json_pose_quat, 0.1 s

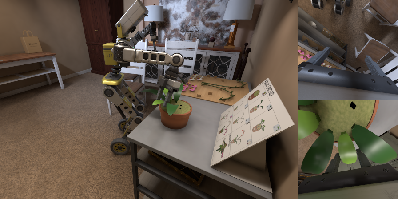R 336 -647 912, -31 -21 -93, 55 -84 1, 51. L 302 279 1045, 14 0 -99, 0 100 0, 110. Base. Camera 293 -1258 1244, -3 89 -46, 100 3 0
{"right": {"position": [0.336, -0.647, 0.912], "rotation": [0.059, 0.941, 0.281, -0.180], "gripper": 0.051}, "left": {"position": [0.302, 0.279, 1.045], "rotation": [0.069, 0.000, 0.998, -0.001], "gripper": 0.110}, "base": [0.000, 0.000, 0.000]}

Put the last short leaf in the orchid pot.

{"right": {"position": [0.336, -0.647, 0.911], "rotation": [0.059, 0.941, 0.281, -0.181], "gripper": 0.060}}
